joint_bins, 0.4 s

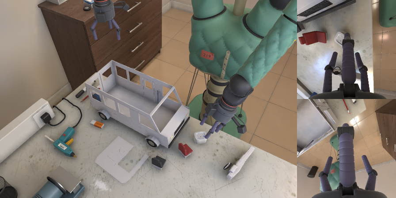R joints 21 14 11 99 -24 52 -7, 470 -401 278, 0 0 -100, 0 -100 0, 102. L joints 6 44 12 104 -32 9 -55, 545 138 70, 21 -23 -95, -96 -23 -16, 61. Torso joints 264. Camera 1129 281 874, -54 -40 -74, -56 83 -4

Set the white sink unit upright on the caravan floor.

128 128 128 128 128 128 128 255 129 139 140 109 110 125 147 154 128
